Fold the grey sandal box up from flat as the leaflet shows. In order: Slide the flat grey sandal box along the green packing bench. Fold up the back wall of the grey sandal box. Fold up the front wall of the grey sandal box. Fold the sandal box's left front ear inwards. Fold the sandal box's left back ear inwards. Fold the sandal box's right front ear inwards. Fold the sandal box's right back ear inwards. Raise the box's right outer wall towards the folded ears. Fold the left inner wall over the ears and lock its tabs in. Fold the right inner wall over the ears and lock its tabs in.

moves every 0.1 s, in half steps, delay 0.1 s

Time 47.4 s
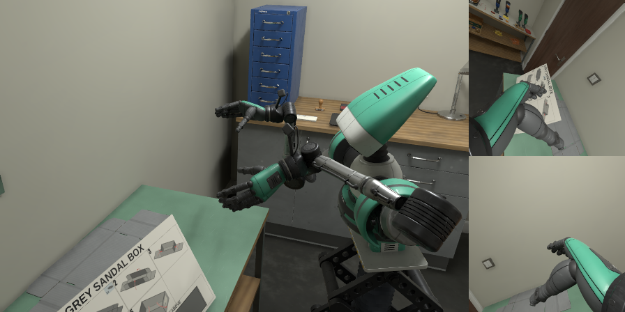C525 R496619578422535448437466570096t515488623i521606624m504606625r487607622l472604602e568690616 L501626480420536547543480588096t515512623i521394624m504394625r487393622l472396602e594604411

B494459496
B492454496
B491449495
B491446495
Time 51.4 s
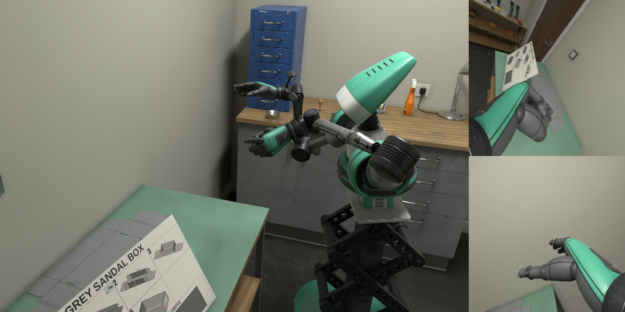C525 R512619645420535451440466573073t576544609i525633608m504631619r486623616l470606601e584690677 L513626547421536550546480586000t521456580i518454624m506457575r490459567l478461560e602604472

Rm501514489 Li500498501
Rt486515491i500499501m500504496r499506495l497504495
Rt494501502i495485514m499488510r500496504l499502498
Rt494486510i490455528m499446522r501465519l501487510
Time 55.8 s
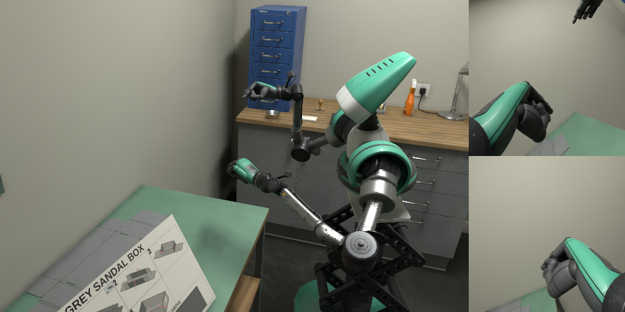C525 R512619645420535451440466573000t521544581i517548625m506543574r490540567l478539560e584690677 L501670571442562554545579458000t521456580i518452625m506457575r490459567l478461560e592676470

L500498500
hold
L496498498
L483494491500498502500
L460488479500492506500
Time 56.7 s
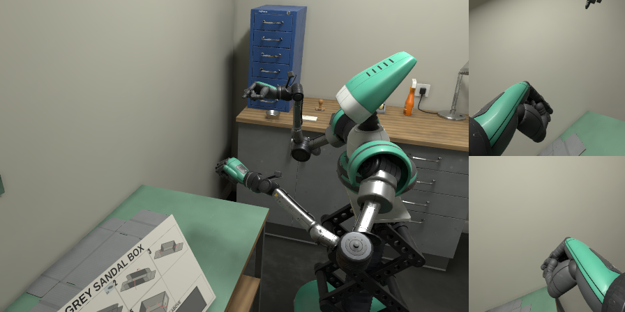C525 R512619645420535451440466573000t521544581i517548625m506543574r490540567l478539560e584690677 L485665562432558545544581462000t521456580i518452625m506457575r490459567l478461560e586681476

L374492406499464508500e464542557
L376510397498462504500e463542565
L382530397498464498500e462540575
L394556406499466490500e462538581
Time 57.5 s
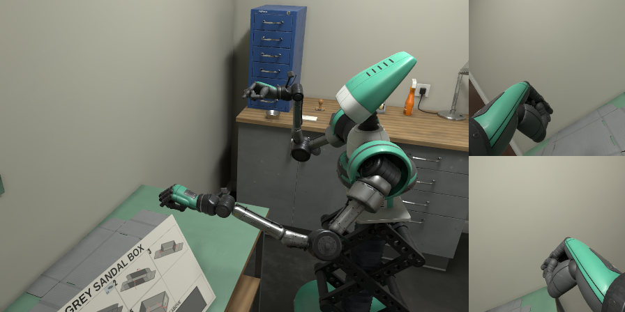C525 R512619645420535451440466573000t521544581i517548625m506543574r490540567l478539560e584690677 L441684526425566512564575483000t521456580i518452625m506457575r490459567l478461560e571693504

L475614512500494476500e481510570
L488600523500498478500e485506559
L494580527501500482500e489504545
L498554524501502488500e492502531
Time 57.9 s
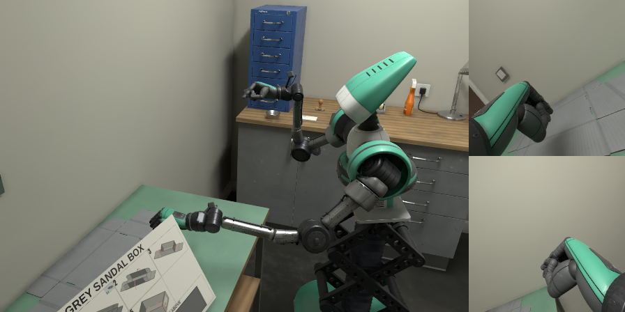C525 R512619645420535451440466573000t521544581i517548625m506543574r490540567l478539560e584690677 L436707529437577510576564485000t521456580i518452625m506457575r490459567l478461560e568695516

L501530514e495502518
L500510504500500498500
hold
hold
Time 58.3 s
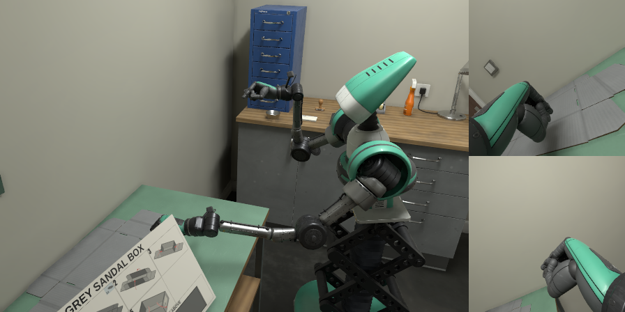C525 R512619645420535451440466573000t521544581i517548625m506543574r490540567l478539560e584690677 L436713532441580511578560485000t521456580i518452625m506457575r490459567l478461560e567695519

hold
R500500500
R496506498504498500500
R487520493512494497500
R477538488524488494500e518514505
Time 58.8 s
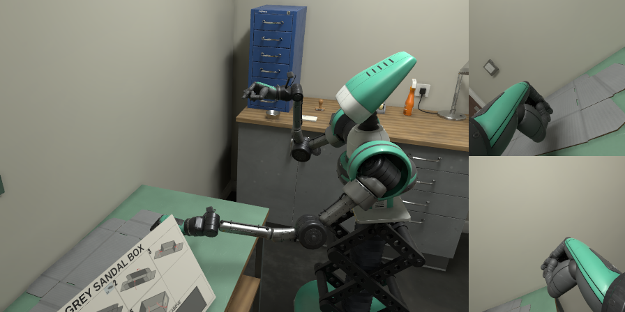C525 R511621644421537451439464571000t521544581i517548625m506543574r490540567l478539560e585691677 L436713532441580511578560485000t521456580i518452625m506457575r490459567l478461560e567695519

R469558484534482493500e526520504
R462576481540476493500e537526507
R458596479546470494500e545528511
R460610481548468496500e553528512
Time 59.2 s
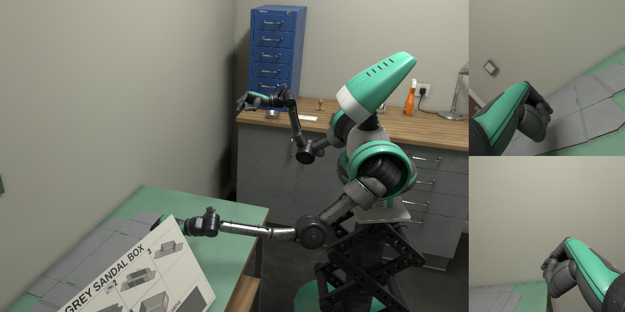C525 R503637640432555451427451547000t521544581i517548625m506543574r490540567l478539560e593696679 L436713532441580511578560485000t521456580i518452625m506457575r490459567l478461560e567695519

R465624485548466500500e561528513
R471632488548466502500e565526513
R478636496545468507500e567522513
R484634503541472511500e567518513
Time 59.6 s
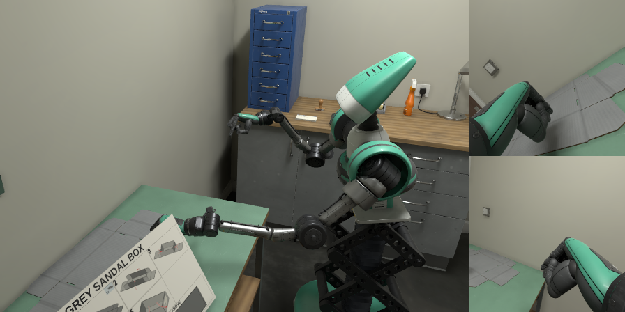C525 R497665638442570458421440509000t521544581i517548625m506543574r490540567l478539560e606701681 L436713532441580511578560485000t521456580i518452625m506457575r490459567l478461560e567695519

R493632511537476511500e565514511
R499624516533482511500e561508511
R504610520529488512500e555504510
R508596521525492512500e547502508
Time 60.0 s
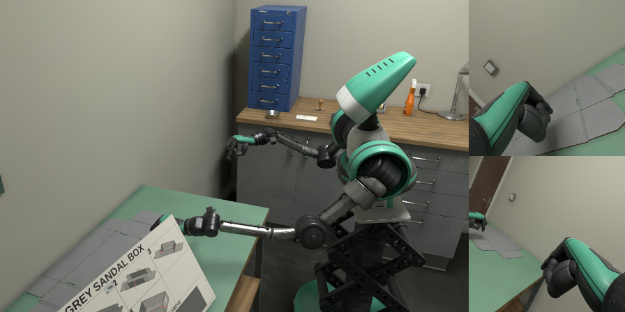C525 R497692642441574468426434483000t521544581i517548625m506543574r490540567l478539560e618703684 L436713532441580511578560485000t521456580i518452625m506457575r490459567l478461560e567694519

R510578521521496510500e539500507
R508558519515498507500e529500506
R505536512510498503500e516500503
R502518506e508500501
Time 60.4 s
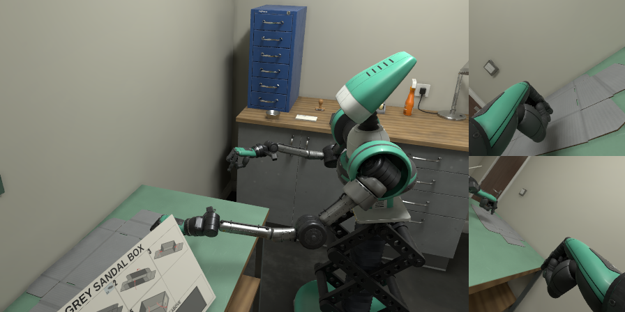C525 R498705646438574475431433473000t521544581i517548625m506543574r490540566l478539560e625703685 L436713532441580511578560485000t521456580i518452625m506457575r490459567l478461560e567695519

Re502500500
hold
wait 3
R500498498
hold
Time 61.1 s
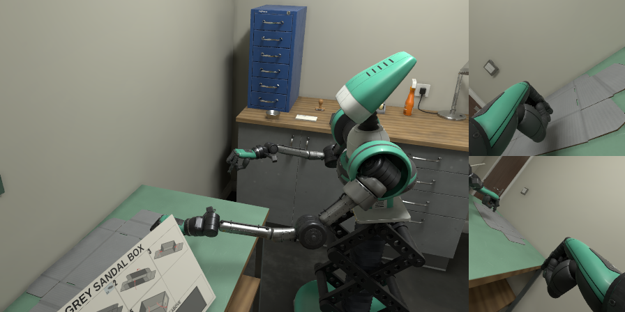C525 R498706646438575475431433473000t521544581i517548625m506543574r490540566l478539560e625703685 L436713532441580511578560485000t521456580i518452625m506457575r490459567l478461560e567695519

hold
R502498500 L502504502
L501530508
L501558516500502500500
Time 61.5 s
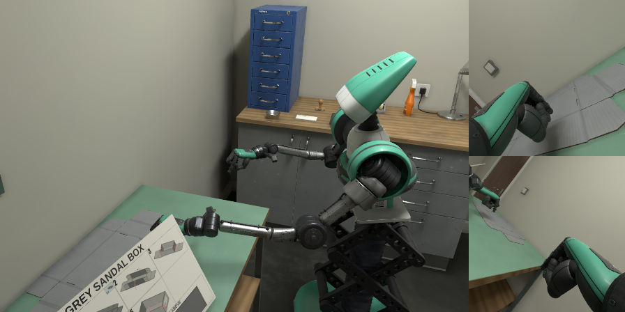C525 R498706646438575475431433473000t521544581i517548625m506543574r490540566l478539560e625703685 L437714532441580511578560485000t521456580i518452625m506457575r490459567l478461560e567695519

L501564516
L501552508500502500500
L500538502
L500530500
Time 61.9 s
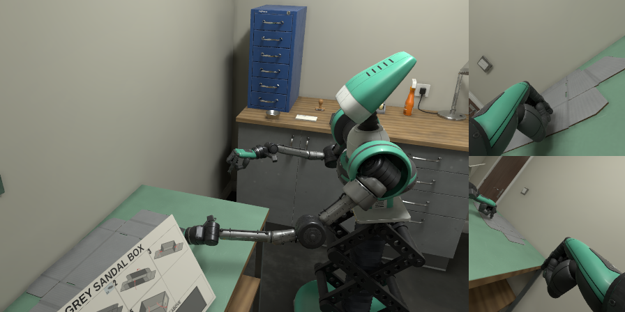C525 R498706646438575475431433473000t521544581i517548625m506543574r490540566l478539560e625703685 L437725535441580512578560484000t521456580i518452625m506457575r490459567l478461560e567694519

L500518500
hold
hold
L500508500
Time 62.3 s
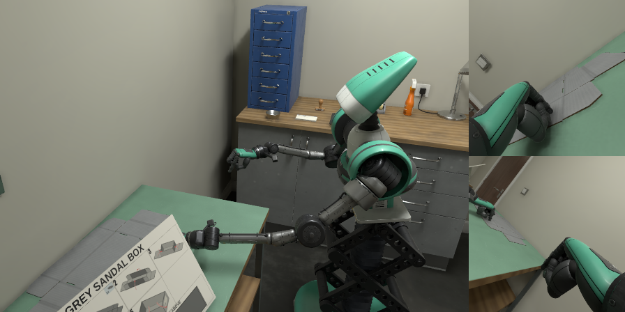C525 R499706646438574475431433473000t521544581i517548625m506543574r490540566l478539560e625703685 L437729535440579512578561484000t521456580i517451625m506457575r490459567l478461560e566693518

L502508504
L508506521500504498500
L515506543500508498500i499502499
L521506561500510498500
L524506570500510498500i500504499
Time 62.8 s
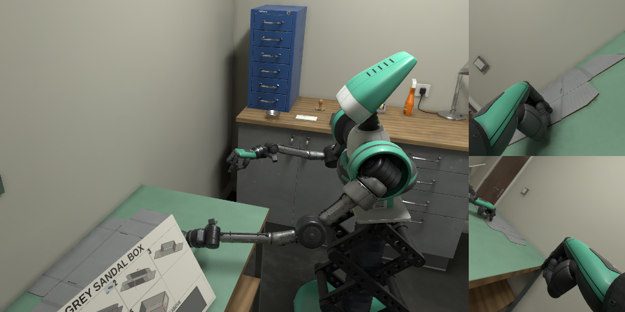C525 R499706646438575475431433473000t521544581i517548625m506543574r490540566l478539560e625703685 L438729540441580514577561481000t521456580i517449625m506457575r490459567l478461560e568696520

L526506576500512500500i500502499
L528506580500516500500i500503499
L529506582500518500500i500503499
L529508586502518500500
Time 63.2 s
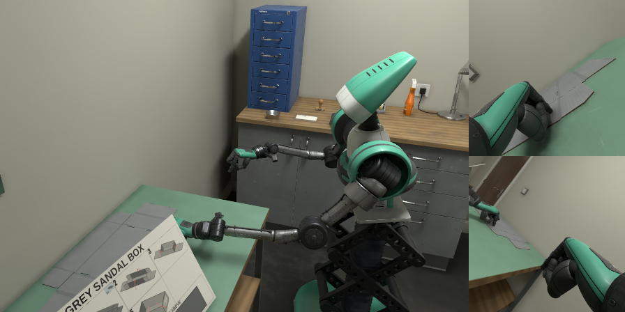C525 R499706646438574475431433473000t521544581i517548625m506543574r490540566l478539560e625703685 L444729556442579519575561474000t521456580i517452625m506457575r490459567l478461560e571700524

L531508590502518500500i500502499
L531508590500518500500e505504508
L531508590500518498500e503502508
L533508586500518498500e501502514
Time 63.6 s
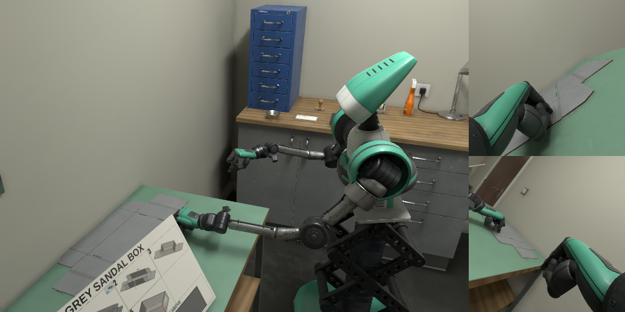C525 R499706646438574475431433473000t521544581i517548625m506543574r490540566l478539560e625703685 L449728574444578527570562466000t521456580i517453624m506457575r490459567l478461560e572701527

L533508584500518498500e504504520
R498500500 L532510582500516500500
L532510576500514500500
L532508572500514498500i499500500
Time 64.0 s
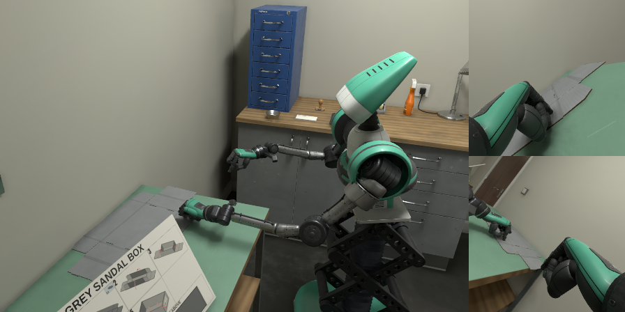C525 R499706646438574475431433473000t521544581i517548625m506543574r490540566l478539560e625703685 L456728591447578533566563458000t521456580i517454624m506457575r490459567l478461560e573702531

L529508562500514498500
L526508554500512498500i499499500
L517508533i500501500
Li500501500
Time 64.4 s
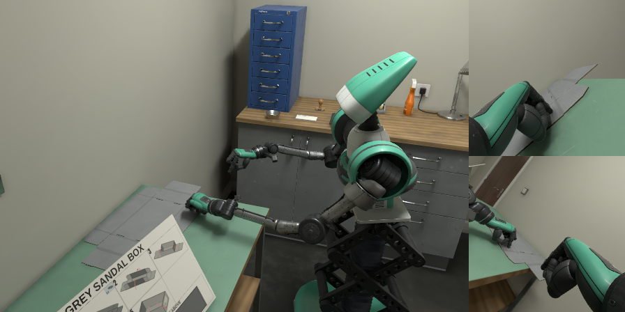C525 R498706646438575475431433473000t521544581i517548625m506543574r490540566l478539560e625703685 L461728603450578537562562453000t521456580i517452625m506457575r490459567l478461560e574702534

L504508504
hold
Li500502499
L504508506
L519506517500502498500
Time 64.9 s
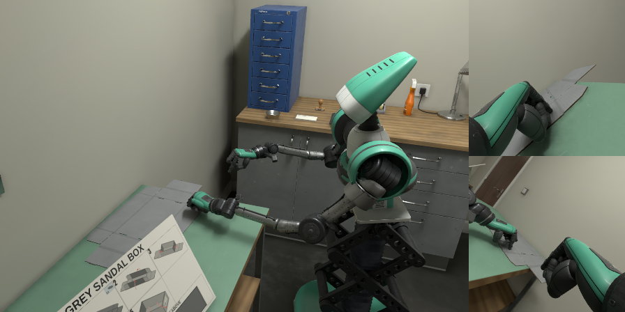C525 R499706646438575475431433473000t521544581i517548625m506543574r490540566l478539560e625703685 L462728603450578537562563453000t521456580i517451625m506457575r490459567l478461560e574702534

L538506525500504498500
L555508530500504500500
L562508527500504500500e544530499
L572508522500504498500e549530486
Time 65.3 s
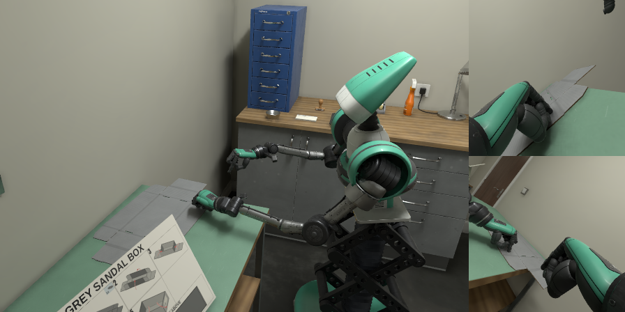C525 R498706646438575475431433473000t521544581i517548625m506543574r490540566l478539560e625703685 L470728608450578539561563452000t521456580i517452624m506457575r490459567l478461560e581707535

L579508516500506498500e552530478
L585506511500506498500e558530473
L589508507500506498500e558526467
L591508503500506498500i500500499e562524467
